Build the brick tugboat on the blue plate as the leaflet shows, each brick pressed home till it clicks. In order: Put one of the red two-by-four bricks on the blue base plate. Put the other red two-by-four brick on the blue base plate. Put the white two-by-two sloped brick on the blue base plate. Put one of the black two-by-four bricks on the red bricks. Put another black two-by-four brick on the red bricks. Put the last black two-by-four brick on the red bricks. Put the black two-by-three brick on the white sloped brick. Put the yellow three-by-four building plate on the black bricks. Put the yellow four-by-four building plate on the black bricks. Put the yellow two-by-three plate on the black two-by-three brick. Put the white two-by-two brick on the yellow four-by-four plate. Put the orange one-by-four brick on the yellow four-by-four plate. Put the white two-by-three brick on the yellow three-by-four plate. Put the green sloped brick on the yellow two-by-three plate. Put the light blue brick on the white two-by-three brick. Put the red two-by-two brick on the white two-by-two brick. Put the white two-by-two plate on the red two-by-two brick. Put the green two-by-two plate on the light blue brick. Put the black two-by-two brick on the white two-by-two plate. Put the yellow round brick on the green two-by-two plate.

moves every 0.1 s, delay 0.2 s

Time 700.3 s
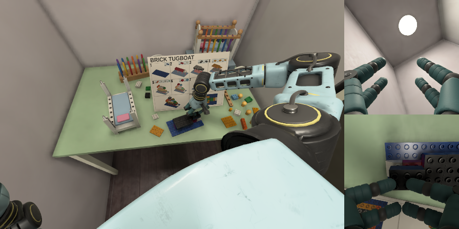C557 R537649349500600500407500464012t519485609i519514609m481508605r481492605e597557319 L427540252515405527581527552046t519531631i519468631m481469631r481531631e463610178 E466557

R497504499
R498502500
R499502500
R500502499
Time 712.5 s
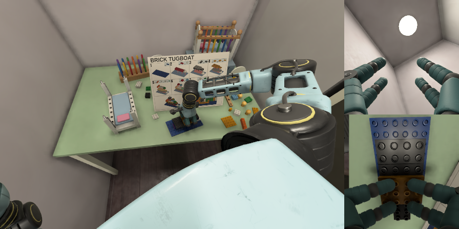C557 R525650341500600501464499593015t519485607i519515607m481515608r481485608e592564323 L427540252515405526581527552046t519531631i519468631m481469631r481531631e463610178 E466557

R501508500
R502503500
R501502500
R501501500
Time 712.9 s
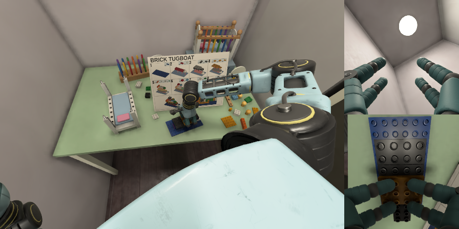C557 R525651340500600501464499593015t519484607i519515607m481515608r481485608e592564323 L427540252515405526581527552046t519531631i519468631m481469631r481531631e463610178 E466557

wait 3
Rt500510493i500485489m500484488r500516488
Rt500504498i500495497m500494497r500506497
R501500500t500499500i500501500m500501500r500499500
R501497500
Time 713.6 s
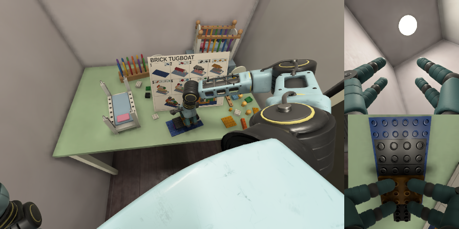C557 R525651340500600501464500593015t519484607i519515607m481515608r481485608e592564322 L427539252515405527581527552046t519531631i519469631m481469631r481531631e463610178 E466557

R501492499
R503485499t500501500
R509481499t500500501i500501501
R526484501500501500500m500501501r500499501
R545492502t500499501i500501501
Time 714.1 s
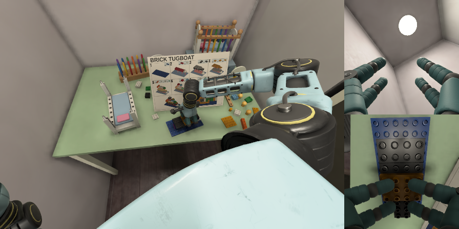C557 R526648340500600500464500593016t519484607i519516608m481516608r481484608e593563322 L427539252515405527581527552046t519531631i519468631m481469631r481531631e463610178 E466557

R565500503500502500500i500501501
R579505503500502500500
R587507503500503500500
R590508503e526464463
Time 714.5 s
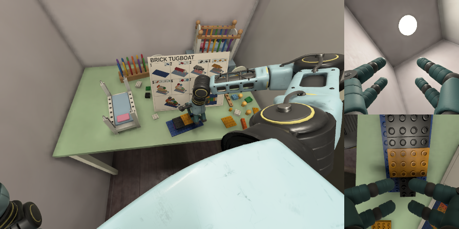C557 R537644340500600501465499594017t519483608i519517608m481517609r481483609e601555316 L427540252515405527581527552046t519531631i519468631m481469631r481531631e463610178 E466557

R588508504500503499500
R583509504
R571510503500502499500
R557512502500502500500
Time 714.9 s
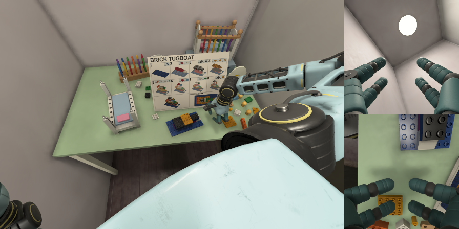C557 R566647342500600500468499595018t519483609i519517609m481517609r481483609e610542304 L427539252515405527581527552046t519531631i519468631m481469631r481531631e462610178 E466557

R538517502
R522521501
R509517500500500499500
R502510500
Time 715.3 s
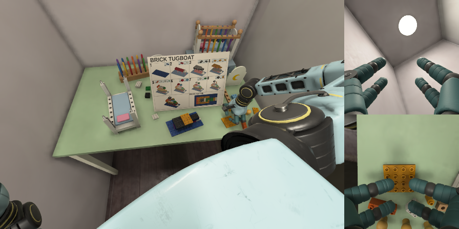C557 R586650342499600500470499595018t519483609i519517609m481517609r481483609e612538299 L427539252515405527581527552046t519531631i519468631m481469631r481531631e462610178 E466557

hold
hold
hold
hold
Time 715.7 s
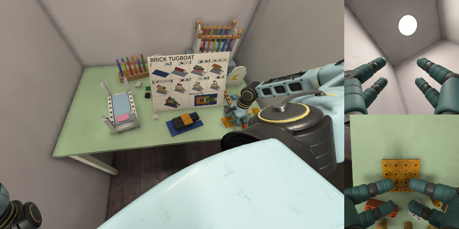C557 R589654343500600500470500595018t519483609i519517609m481517609r481483609e612540301 L427539252515405527581527552046t519531631i519469631m481469631r481531631e462610178 E466557

hold
R499506499
R498512499
R499516499
R499517499
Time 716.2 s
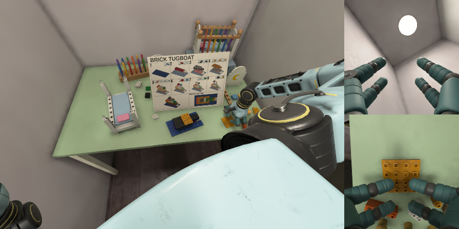C557 R589655343500600500470500595018t519483609i519517609m481517609r481483609e612540301 L427539252515405527581527552046t519531631i519468631m481469631r481531631e462610178 E466557

R500514499
R499511499
R499508500
R500506500
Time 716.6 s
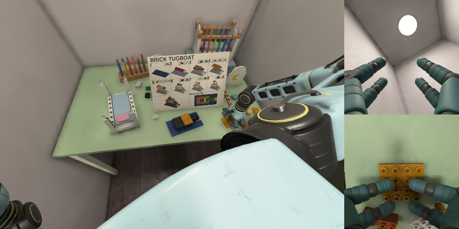C557 R588660342500600500470500595018t519483609i519517609m481517609r481483609e611543304 L427539252515405527581527552046t519531631i519468631m481469631r481531631e462610178 E466557

R500504500
hold
Rt500504500i500496500m500496500r500504500
Rt500503498i500495497m500495497r500506497
Rt500508495i500487492m500487492r500513492
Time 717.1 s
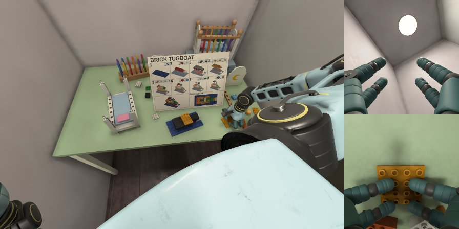C557 R588662343500600500470500595016t519484609i519516609m481516609r481484609e610544305 L427539252515405527581527552046t519531631i519468631m481469631r481531631e463610178 E466557

Rt500512490i500481484m500481484r500519484
Rt500513490
R500499499
R500495499
R500489499t500512490
R500484500
R499483500
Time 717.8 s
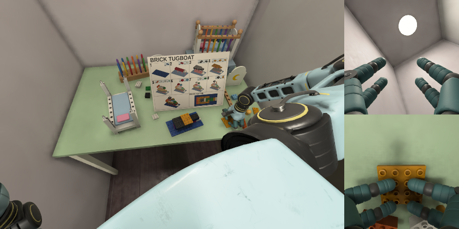C557 R588661342500600500470500595015t519485608i519515609m481515609r481485609e610544304 L427539252515405527581527552046t519531631i519469631m481469631r481531631e462610177 E466557

R499484500
hold
R500495499
hold
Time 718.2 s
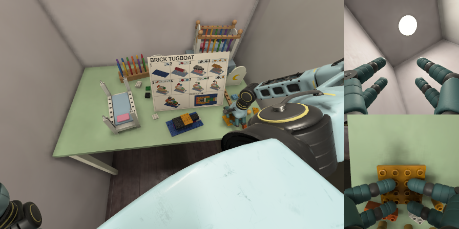C557 R588655342500600500470500595015t519485608i519515609m481515609r481485609e611541302 L427539252515405527581527552046t519531631i519468631m481469631r481531631e462610178 E466557

R500500500
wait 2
R496491499
R490482499
R474479497
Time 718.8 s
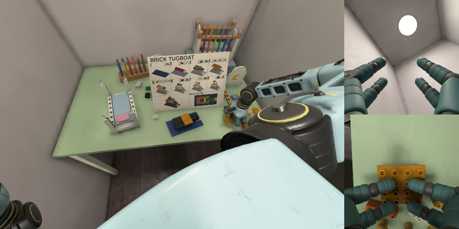C557 R588655342500600500470500595015t519485608i519515609m481515609r481485609e612540301 L427539252515405527581527552046t519531631i519469631m481469631r481531631e462610178 E466557

R455482495500499500500
R436485493500498500500
R423486492
R416487492500497500500
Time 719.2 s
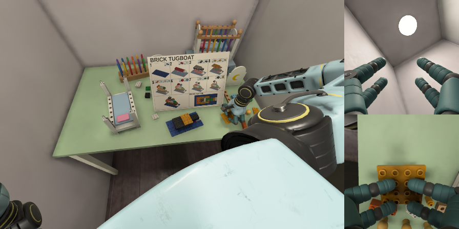C557 R581649342500600500470500595015t519485608i519515609m481515609r481485609e612538300 L427539252515405527581527552046t519531631i519469631m481469631r481531631e462610178 E466557

R413487491
R413489491500497500500
R413491491
R416494491500497501500e459539539
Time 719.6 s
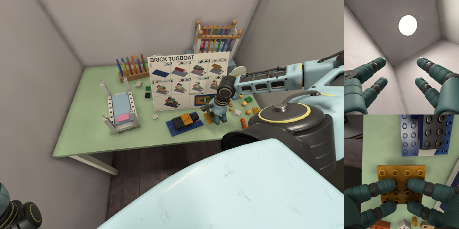C557 R556644339501600500467500594015t519485608i519515609m481515609r481485609e609545307 L427539252515405527581527552046t519531631i519468631m481469631r481531631e463610178 E466557

R421496492e454535537
R434500493e456529530
R449504494
R467512496500499500500
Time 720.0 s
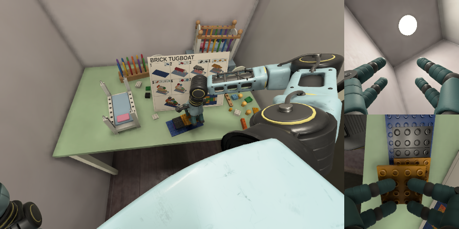C557 R528642337500600500464500593015t519485608i519515609m481515609r481485609e596558320 L427540252515405527581527552046t519531631i519468631m481469631r481531631e463610178 E466557

R481518497
R492516498
R498510499
hold
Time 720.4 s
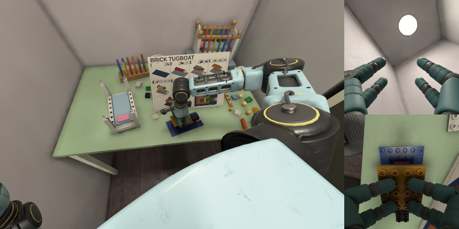C557 R514644335501600500463501593015t519485608i519515609m481515609r481485609e586566326 L427540252515405527581527552046t519531631i519468631m481469631r481531631e463610178 E466557

hold
hold
R500505499501500501500
R500508499
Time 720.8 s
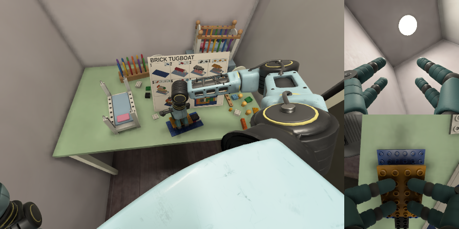C557 R514647335501600500463500593015t519485608i519515609m481515609r481485609e585567326 L427540252515405527581527552046t519531631i519469631m481469631r481531631e463610178 E466557

R500510499
R501508499
R502506500
R503504500
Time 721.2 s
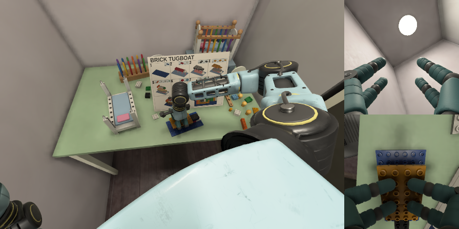C557 R514649335500600501463499593015t519485608i519515609m481515609r481485609e585567326 L427540252515405527581527552046t519531631i519468631m481469631r481531631e463610178 E466557

R502503502
hold
hold
R501502499
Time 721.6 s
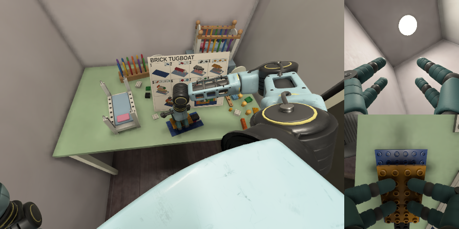C557 R514650336500600501463499593015t519485608i519515609m481515609r481485609e585568326 L427540252515405527581527552046t519531631i519469631m481469631r481531631e463610178 E466557

R501502498t500512491m500481483
R502502497
R501502498
R500503499
R499507500
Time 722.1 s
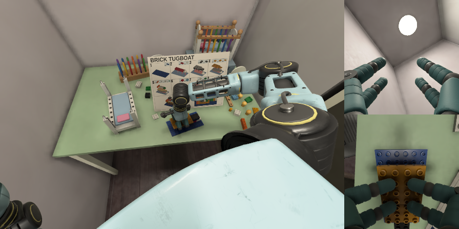C557 R514650336500600501463499593015t519485608i519515609m481515609r481485609e585568325 L427540252515405527581527552046t519531631i519468631m481469631r481531631e463610178 E466557

R499511500
R500514500
R500516500
R500516500
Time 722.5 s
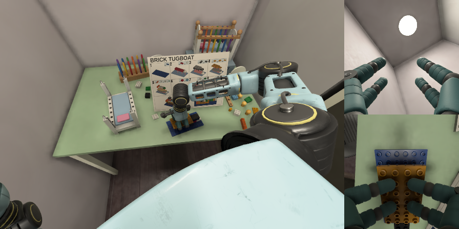C557 R514650336500600501463499593015t519485608i519515609m481515608r481485608e585568326 L427540252515405526581527552046t519531631i519468631m481469631r481531631e462610178 E466557

Rt500513490i500480483m500480483r500520483
R500508500
R500503500
R500501500
